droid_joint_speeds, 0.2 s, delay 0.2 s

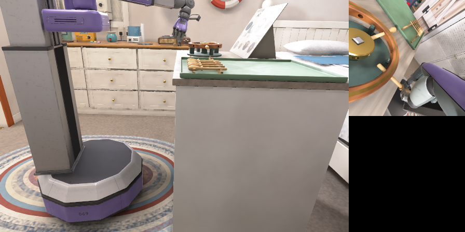R joints -20 83 106 -18 -109 115, 543 130 922, -22 19 -96, -22 -97 -14, 0, tips 14 37 122, 16 61 122, 7 33 74, -8 30 66, -17 31 59. Torso joints 703. Base. Camera 340 -1189 1020, 13 91 -39, 99 -13 2

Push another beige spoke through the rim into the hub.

[0.01, 0.00, 0.015, -0.01, 0.00, -0.01, 1.00, 0.000, 0.000, 0.000, 0.000, 0.000, 0.000, 0.000, 0.000, 0.000, 0.000, 0.000, 0.000, 0.000, 0.000, 0.000, 0.000, 0.000, 0.000, 0.00]
